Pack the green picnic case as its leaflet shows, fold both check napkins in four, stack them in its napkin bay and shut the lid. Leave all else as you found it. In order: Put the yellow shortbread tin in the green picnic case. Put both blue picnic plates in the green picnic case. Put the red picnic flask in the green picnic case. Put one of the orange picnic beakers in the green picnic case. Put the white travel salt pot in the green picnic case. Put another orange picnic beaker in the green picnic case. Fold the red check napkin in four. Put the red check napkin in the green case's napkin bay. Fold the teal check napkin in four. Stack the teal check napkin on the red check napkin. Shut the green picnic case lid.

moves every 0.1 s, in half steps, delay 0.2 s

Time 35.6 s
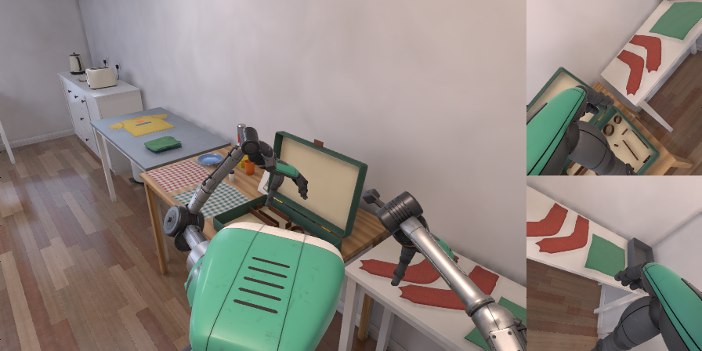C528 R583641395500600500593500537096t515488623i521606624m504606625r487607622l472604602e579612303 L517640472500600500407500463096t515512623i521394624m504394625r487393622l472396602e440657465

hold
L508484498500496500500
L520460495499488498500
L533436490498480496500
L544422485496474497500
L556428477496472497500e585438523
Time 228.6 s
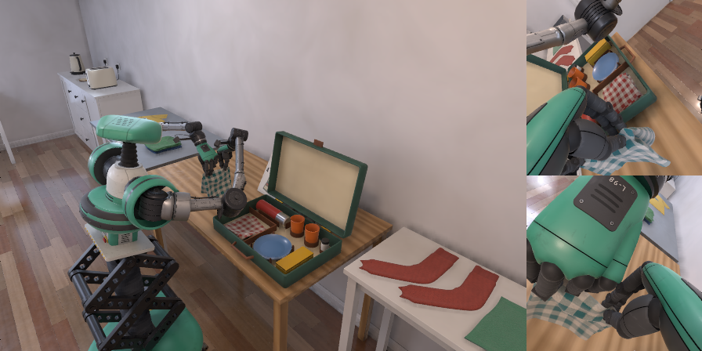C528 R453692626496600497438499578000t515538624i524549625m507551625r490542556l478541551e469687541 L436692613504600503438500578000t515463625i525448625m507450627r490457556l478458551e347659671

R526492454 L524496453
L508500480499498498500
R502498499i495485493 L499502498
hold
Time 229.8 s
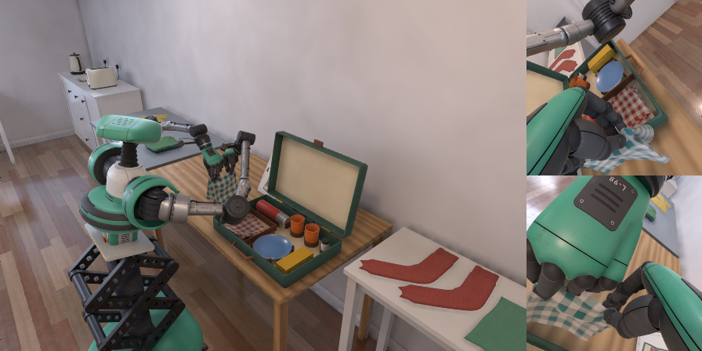C528 R461690613496600497437500578000t515538624i523549625m507551625r490542556l478541551e473687529 L444690600504600504437500577000t515463625i525448625m507450627r490457556l478458551e360653665

hold
hold
hold
hold
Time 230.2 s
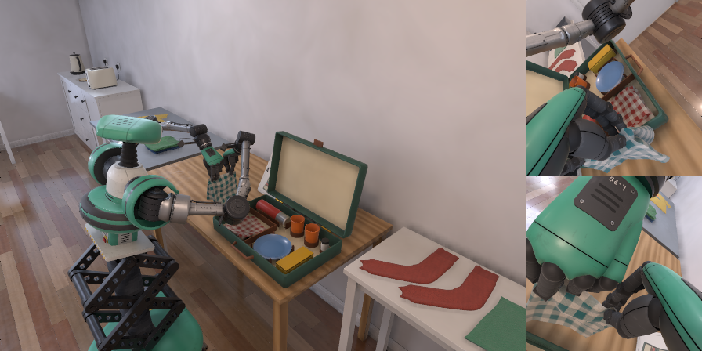C528 R461690613496600497437500578000t515538624i523549625m507551625r490542556l478541551e473687529 L444690600504600504437500577000t515463625i525448625m507450627r490457556l478458551e360653665

hold
hold
hold
hold
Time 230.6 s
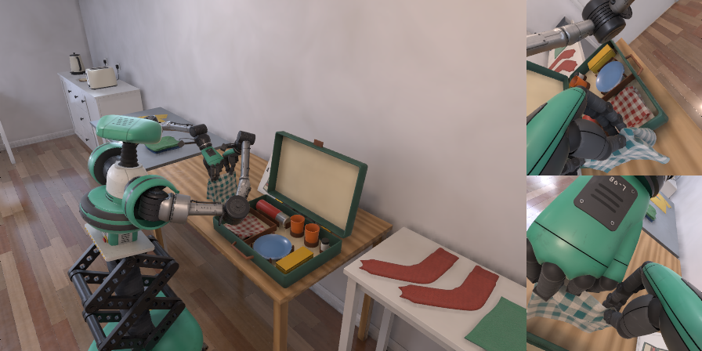C528 R461690613496600497437500578000t515538624i523549625m507551625r490542556l478541551e473687529 L444690600504600504437500577000t515463625i525448625m507450627r490457556l478458551e360654665

hold
hold
R514518484 L512520483
R529538468 L526540467
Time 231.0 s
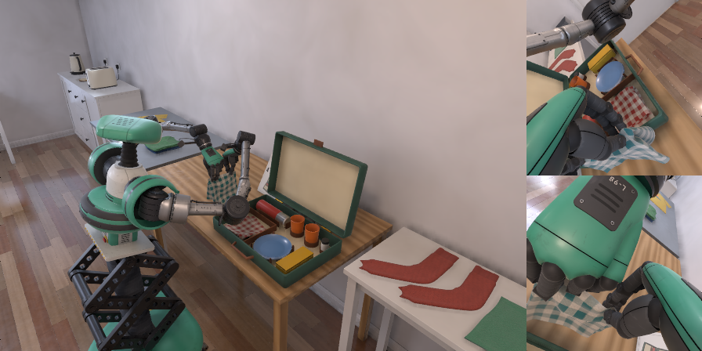C528 R461690613496600497437500578000t515538624i523549625m507551625r490542556l478541551e473687529 L444690600504600504437500577000t515463625i525448625m507450627r490457556l478458551e360654665

R538552455 L535556454
R543552450 L540556449
R543546448 L541548447e552508470
R544536445 L541540447e552504466
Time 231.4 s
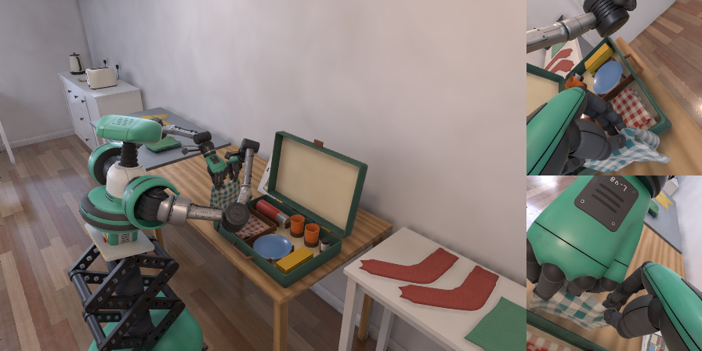C528 R466699607496600497437500578000t515538624i523549625m507551625r490542556l478541551e473691522 L449698593504600504437499577000t515463625i525448625m507450627r490457556l478458551e366655663

R544528445 L542534444e554506460
R546528444 L543532443e551510459
R544528445 L543532446e549512458
R543532448 L542534449e546514458
